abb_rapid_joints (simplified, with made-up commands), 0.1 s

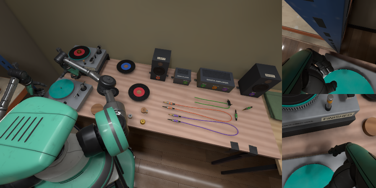R joints 81 13 -62 57 57 -95 124, 643 -50 138, 11 59 -80, 14 -81 -57, 96, tips 15 -10 124, 24 104 125, 6 106 125, -10 40 67, -21 39 61. L joints 73 25 -53 75 53 -103 138, 618 132 141, 26 -54 -80, 7 -81 58, 22, tips 15 -29 124, 21 -65 126, 4 -65 125, -12 -66 122, -28 -68 110. Torso joints 277. Base. Camera -181 -224 913, 49 -25 -84, -45 -89 1
T_ROB_R: MoveAbsJ [81.3,12.8,-61.6,57.4,57.4,-95.4,124.4], v10, fine, tool0;
T_ROB_R: g_MoveTo 96.0;
T_ROB_R: Set_thumb [15.0,-10.5,123.6];
T_ROB_R: Set_index [23.6,103.5,125.0];
T_ROB_R: Set_middle [6.2,106.1,125.0];
T_ROB_R: Set_ring [-10.0,40.2,67.3];
T_ROB_R: Set_little [-21.4,39.1,61.2];
T_ROB_L: MoveAbsJ [73.1,25.1,-52.8,74.7,53.4,-103.5,138.2], v10, fine, tool0;
T_ROB_L: g_MoveTo 21.6;
T_ROB_L: Set_thumb [15.0,-28.6,124.2];
T_ROB_L: Set_index [21.5,-65.3,125.8];
T_ROB_L: Set_middle [4.3,-65.0,124.7];
T_ROB_L: Set_ring [-12.1,-65.5,121.6];
T_ROB_L: Set_little [-27.9,-68.1,109.6];
Set_torso [277.2];
Set_base [0.0,0.0,0.0];

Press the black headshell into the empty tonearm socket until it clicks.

T_ROB_R: MoveAbsJ [80.1,17.1,-61.7,64.4,56.8,-95.4,123.0], v300, fine, tool0;
T_ROB_R: g_MoveTo 78.8;
T_ROB_R: Set_thumb [15.0,1.6,124.2];
T_ROB_R: Set_index [23.6,90.8,125.5];
T_ROB_R: Set_middle [6.2,93.2,125.0];
T_ROB_R: Set_ring [-10.0,39.9,65.9];
T_ROB_R: Set_little [-20.9,39.1,60.0];
T_ROB_L: MoveAbsJ [73.0,26.3,-53.4,77.7,52.5,-103.2,136.4], v150, fine, tool0;
T_ROB_L: g_MoveTo 21.4;
T_ROB_L: Set_thumb [15.3,-29.1,124.2];
T_ROB_L: Set_index [21.4,-64.7,125.8];
T_ROB_L: Set_middle [4.3,-64.6,124.7];
T_ROB_L: Set_ring [-12.1,-65.0,121.6];
T_ROB_L: Set_little [-27.9,-68.4,109.6];
